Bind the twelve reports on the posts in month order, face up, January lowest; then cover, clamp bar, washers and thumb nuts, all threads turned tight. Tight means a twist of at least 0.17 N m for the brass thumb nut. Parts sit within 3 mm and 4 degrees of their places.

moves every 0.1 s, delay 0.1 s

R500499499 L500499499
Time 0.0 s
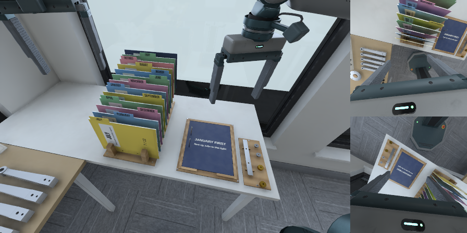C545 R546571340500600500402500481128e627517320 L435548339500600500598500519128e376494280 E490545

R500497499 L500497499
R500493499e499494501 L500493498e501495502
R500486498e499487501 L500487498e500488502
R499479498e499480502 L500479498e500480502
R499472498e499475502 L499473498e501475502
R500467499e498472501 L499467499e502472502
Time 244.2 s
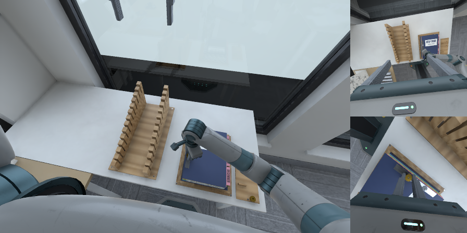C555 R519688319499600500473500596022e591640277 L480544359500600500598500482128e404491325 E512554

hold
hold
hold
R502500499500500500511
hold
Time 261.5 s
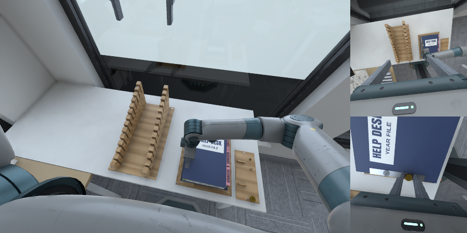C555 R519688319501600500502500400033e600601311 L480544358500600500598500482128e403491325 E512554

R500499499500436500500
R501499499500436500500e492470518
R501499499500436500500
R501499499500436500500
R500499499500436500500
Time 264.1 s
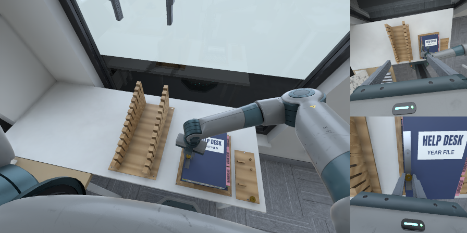C555 R519688319501600500590499456024e597588318 L480544358500600500598500482128e403491324 E512554

R500500498500566501500e509527483
R500500498500566500500
R500500499500566500500
R499500499500567500500
R499500499500567500500
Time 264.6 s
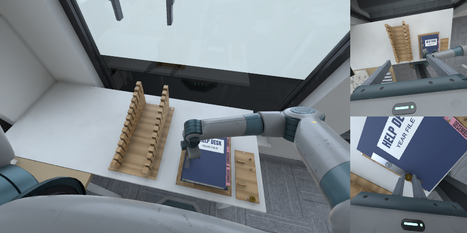C555 R519688319501600500513500401024e600600311 L480544358500600500598500482128e403491325 E512554

R499499499500567500500
R499499499500566500500e501528479
R500500499501566501500
R500500499501566500500
R500500499501566500500e497528477
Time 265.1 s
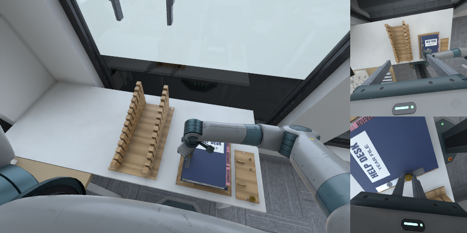C555 R519688318501600499424500434024e601613302 L480545358500600500598500482128e403491325 E512554

R500500500500566500500
R500500500500562500500
R500500500500553500500
R500500500501539500500
R501500499500522500500
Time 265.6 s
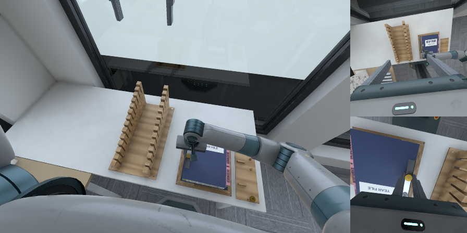C555 R519688319500600499404500528024e599627291 L480545358500600500598500482128e403491325 E512554

hold
hold
hold
hold
R500500498500522500500e497508493
R500500498501544500500
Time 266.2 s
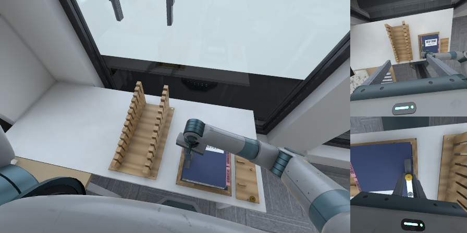C555 R519688319500600499409500541024e598628289 L480545358500600500598500482128e403491325 E512554

R500499498501561500500
R500499499501561500500
R501500499500545500500e487518482
hold
hold
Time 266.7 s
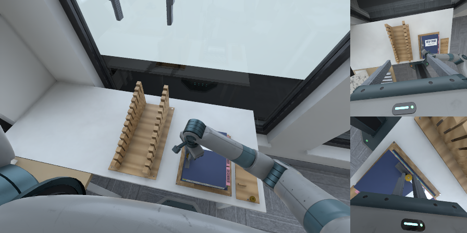C555 R519688319499600500460500592024e593637280 L480544358500600500598500482128e404491325 E512554

R501500499
hold
hold
R501500499500500500510
hold
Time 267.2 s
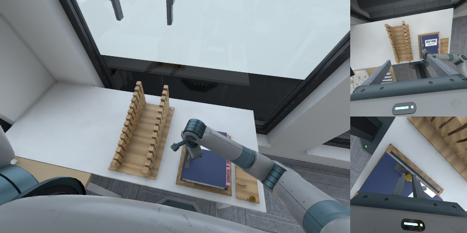C555 R519688319499600500463500593026e593637280 L480544359500600500598500482128e404491325 E512554

hold
hold
R500497499500499500500
R500487499500494500500e505489513
R500478499500486500500e510478524
R501479500501468500500e515470531
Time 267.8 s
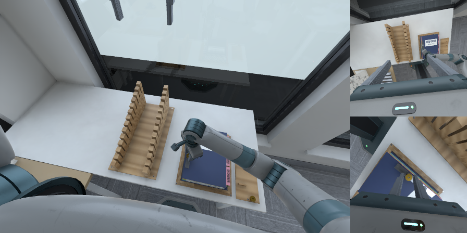C555 R519686319499600500460500592034e593637281 L480544359500600500598500482128e403491325 E512554

R501488499500450500500e516468531
R501496499500437500500e515468529
R500498499499433500500e512468528
R501499499499432500500
R501499499499432500500
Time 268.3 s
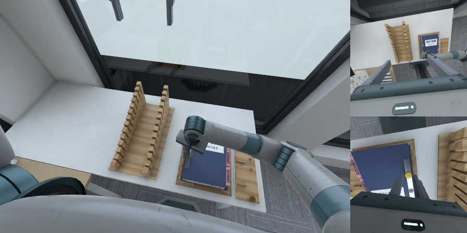C555 R519683319500600500404500527034e600621296 L480545358500600500598500482128e403491325 E512554

R501499499500432500500
R500499499500432501500e506468524
R500499499500432501500
R501499499499432500500
R501499498499432500500
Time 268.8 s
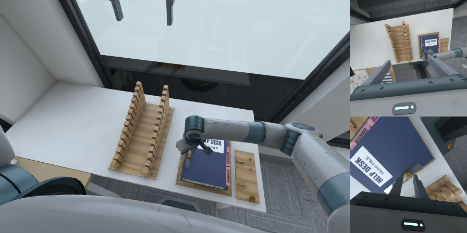C555 R519683319500600500420500440034e602611304 L480545358500600500598500482128e403491325 E512554

R500498499500434500500
R500499499500443500500e499481512
R502499498500455500500
R508499494500470500500
R516498490500479500500
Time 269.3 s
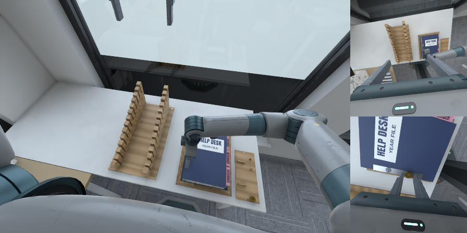C555 R520683318501600500497500400034e602600311 L480545358500600500598500482128e403491325 E512554

R526499483500482500500
R535500477500480500503
R540500474500478500500
R542500473500477500500
R542500473500476500500
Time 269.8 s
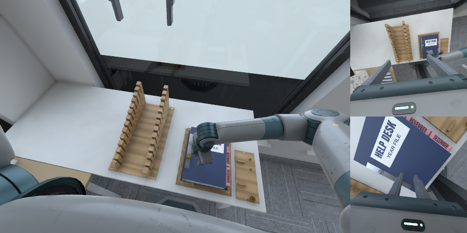C555 R534683310500600500528500404037e615595306 L480545358500600500598500482128e403491325 E512554

R543500473499476500500
R542500473499476500500
R543500473499477500500
R542501472500477500500
R542500473500477500503
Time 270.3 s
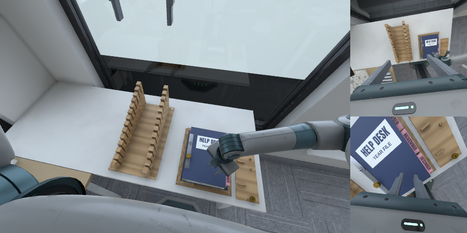C555 R550683300500600500557500418037e629590299 L480545358500600500598500482128e403491325 E512554

R542500473500476500500e533478475
R542500473500476500500
R542501473500476499500
R542502472500477499500e533485462
R542503472500477499500e535492451
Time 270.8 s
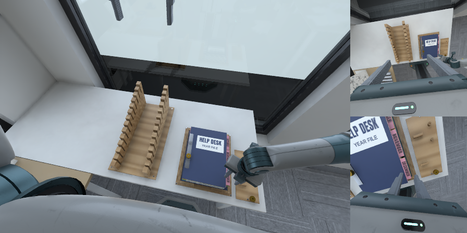C555 R568683289500600501582500443040e644581287 L480544358500600500598500482128e403491325 E512554

R543506471499477500500e535497440
R542510473499479500500e530499440
R540514475500481500500e524496447
R535518478500485500500e517500454
R530520480500488500500e513500462
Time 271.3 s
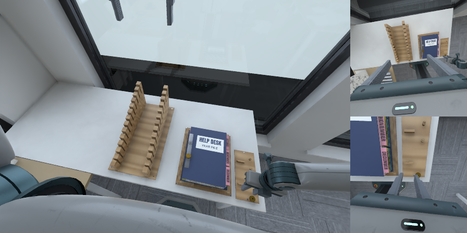C555 R588688278500600500596500473040e659579260 L480544359500600500598500482128e403491325 E512554

R523518484500492499500e508503472
R517514489501494499500e505500483
R510508493
R505504496
hold
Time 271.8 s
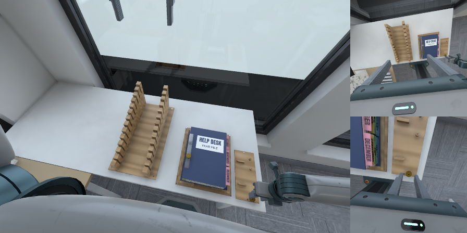C555 R595694273500600501598500482040e662579252 L480545359500600500598500482128e403491325 E512554

R500500499500500500500
hold
hold
R499499499
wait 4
R498499499
hold
R498499500
hold
hold
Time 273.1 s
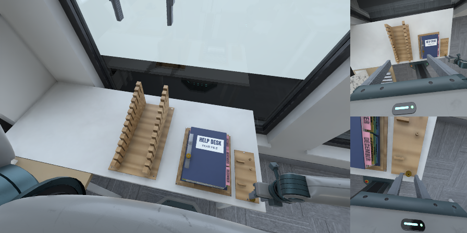C555 R595695273500600501598500482040e662580252 L480545359500600500598500482128e403491325 E512554

hold
R499503499
R499507499
R499512499
R499516499
R499518499
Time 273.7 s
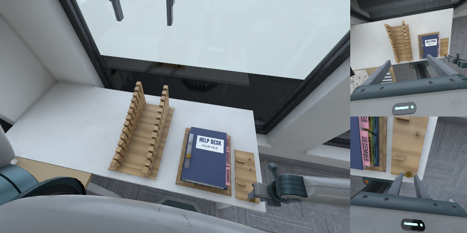C555 R595698273500600500598500482040e661581253 L480545359500600500598500482128e403491325 E512554

R499519499
R500516500500500500500
R500512499
R499506499
hold
